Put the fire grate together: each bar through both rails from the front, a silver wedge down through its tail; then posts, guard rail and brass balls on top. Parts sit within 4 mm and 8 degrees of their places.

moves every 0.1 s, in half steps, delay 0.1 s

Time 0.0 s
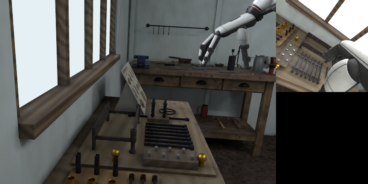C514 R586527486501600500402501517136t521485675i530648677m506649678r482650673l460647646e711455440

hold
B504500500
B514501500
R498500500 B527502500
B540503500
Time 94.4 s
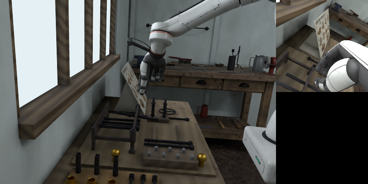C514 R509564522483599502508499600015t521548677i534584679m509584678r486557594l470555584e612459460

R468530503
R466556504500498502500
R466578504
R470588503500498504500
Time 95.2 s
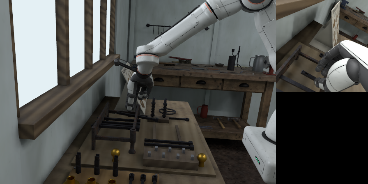C514 R496589523481598501507500600015t521548677i534584679m509584678r486557594l470555584e593468465

R502522498
hold
hold
Rt501505500i500495500m500496500
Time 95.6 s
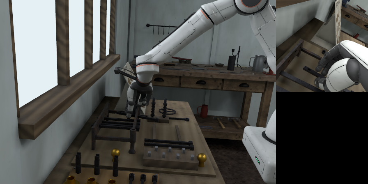C514 R496595523481598502507500600015t521548677i534584679m509584678r486557594l470555584e590470466

Rt501507500i500493500m500494500
Ri500493499m500494499
Rt500500499i499498499m500498499
Rt501509497i498495498m500497498r500500499l500500499
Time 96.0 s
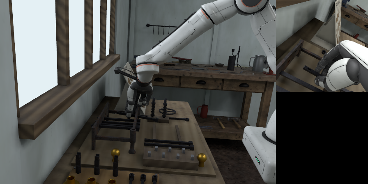C514 R496595523481598502507500600007t521551678i535579679m509580679r486557594l470555584e590470466

Rt502518494i498492497m500494497r500500496l501500496
R500498500t502523492i498490496m500491495
R490500501501500492500m499491496r500500496l501501496
R476502502500500482500t502521493i498490496r500500496l501501496
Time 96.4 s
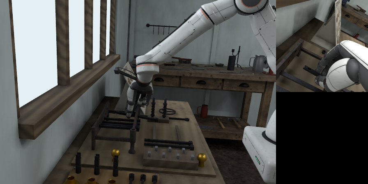C514 R496595523481598502507500600005t521553677i534579678m509579677r486557590l470556581e590470466

R464502502498500484500r500500496
R458502502497502490500r500501496l500501497
R458500502r500501496l500501497
R466498504
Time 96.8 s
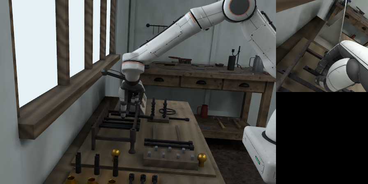C514 R488596523492600500509500600005t521553677i534579678m508579678r486557585l470557576e582477467

R482496502r499501496l500501497
R496498500
R500498500
Rr500502499l500501499
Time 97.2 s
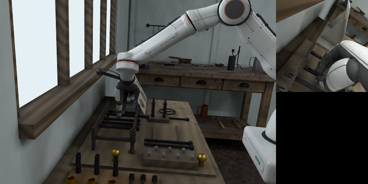C514 R484596524492600500508500600005t521553677i534579678m508579678r486558581l469558573e578480467

hold
R500498500500500498500
R498498498r499502499
R496498498
R496498500
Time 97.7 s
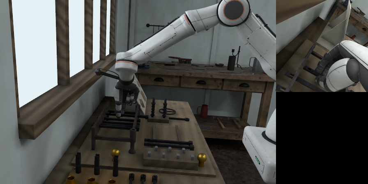C514 R484596523493600500508500600005t521553677i534579678m508579678r486561580l469559572e578480467

R496498500
R496498500
hold
hold
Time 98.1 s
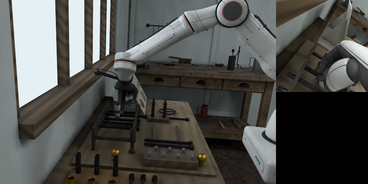C514 R482596524493600500508500600005t521553677i534579678m508579678r485561579l469559572e577481467

hold
R490498501
R478498500
R472498501
R474498503
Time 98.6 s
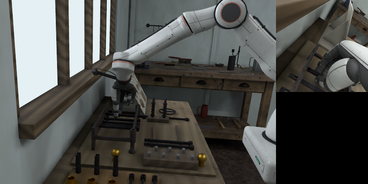C514 R480596524493600500508500600005t521553677i534579678m508579678r485561579l469559572e575483468

R482496502
R490498501
R494496501
R496498500t502516495i498492498m500493497
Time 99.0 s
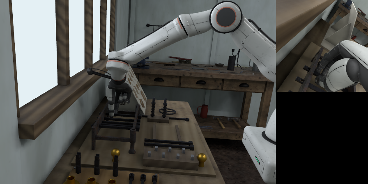C514 R475596524493600500508500600005t521553677i534579678m508579678r485561579l469559572e572486468

Rt501505498i499497499m500498499
Rt500499500i500501500m500501500
Rt500499500m500501500
Rt500499500i500502500m500502500
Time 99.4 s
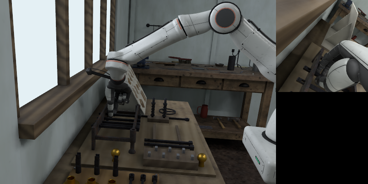C514 R475596524493600500508500600007t521552677i534579678m509580678r485561579l469559572e572487468

Rt500498500i500502500m500502500
Rt501497500i500503500m500503500
R502498500
Ri500502500r500498506l501498505
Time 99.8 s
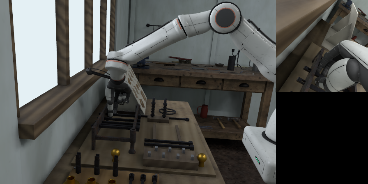C514 R475596524493600500508500600012t521549677i534582678m509583678r485561579l469559572e572487468

Rr500498505l500498504
Rt500501500r501497509l500497508
Rr501500505l500499505
Rr500500505l501500504
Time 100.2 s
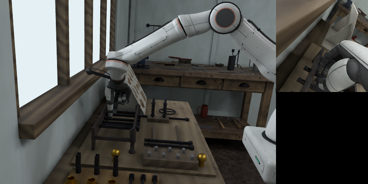C514 R475596524493600500508500600015t521548677i534584678m509584678r486558586l469557577e572487468

Rr499500503l501500502
Rr499500503l501500502
R502494500r500500502l500500502
R502478500r500499502l501500502
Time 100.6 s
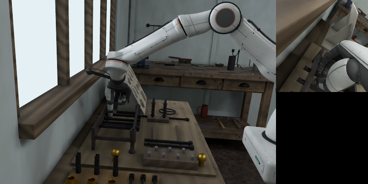C514 R475596524493600500508500600014t521549677i534584678m509584678r486558591l469556582e572487468

R504458498
R510434495r500499501l501499501
R515416492500500502500
R531418485
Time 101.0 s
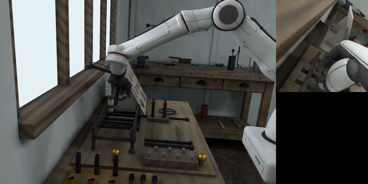C514 R475587524492600500508500600014t521549677i534584678m509584678r486557593l470556584e575483467

R544432475
R559450466500498500500
R572470460500498502500
R584492453
